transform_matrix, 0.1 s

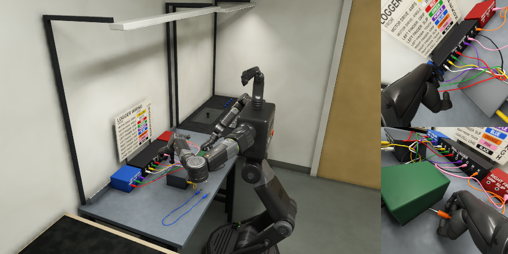R 342 -163 827, -15 27 -95, 87 49 0, 16, tips 17 25 106, 17 69 108, 6 43 74, -10 40 66, -21 39 60. L 445 243 999, 0 0 -100, -94 35 0, 17, tips 16 -25 106, 17 -69 107, 6 -44 75, -10 -40 66, -22 -39 60. Base. Camera -269 1595 1947, 35 -83 -43, -92 -38 -1
right matrix: -0.462 0.874 -0.151 0.342 0.830 0.486 0.272 -0.163 0.311 0.000 -0.950 0.827; gripper: 0.016; thumb: 0.017 0.025 0.106; index: 0.017 0.069 0.108; middle: 0.006 0.043 0.074; ring: -0.010 0.040 0.066; little: -0.021 0.039 0.060
left matrix: -0.348 -0.937 0.001 0.445 -0.937 0.348 0.000 0.243 0.000 -0.001 -1.000 0.999; gripper: 0.017; thumb: 0.016 -0.025 0.106; index: 0.017 -0.069 0.107; middle: 0.006 -0.044 0.075; ring: -0.010 -0.040 0.066; little: -0.022 -0.039 0.060
base: 0.000 0.000 0.000

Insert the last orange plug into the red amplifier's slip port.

right matrix: -0.463 0.874 -0.149 0.342 0.830 0.486 0.273 -0.163 0.311 0.002 -0.950 0.817; gripper: 0.011; thumb: 0.017 0.030 0.105; index: 0.018 0.064 0.106; middle: 0.006 0.043 0.073; ring: -0.010 0.040 0.065; little: -0.021 0.039 0.059
left thumb: 0.017 -0.025 0.106; index: 0.017 -0.068 0.107; middle: 0.006 -0.043 0.074; little: -0.021 -0.039 0.060
